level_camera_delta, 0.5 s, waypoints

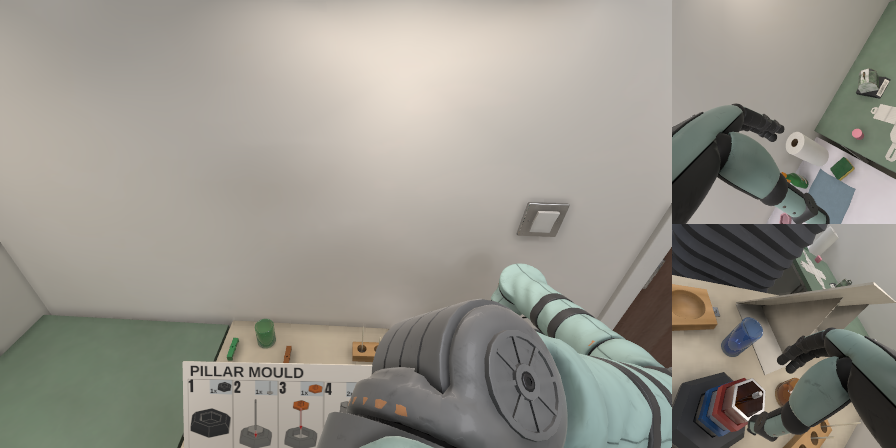R 275 624 401, 0 100 1, -88 1 -47, 58, tips 13 4 104, 20 74 105, 5 75 105. L -472 190 -399, 0 100 0, 92 0 -39, 81, tips 13 10 103, 18 -89 104, 3 -90 105. Base. Head -67 33. Camera 788, 0 55 83, 100 0 0

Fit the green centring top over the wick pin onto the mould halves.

R402472522500479501496t500503500i500498500m500498500 L499500500 B500500500 E500500
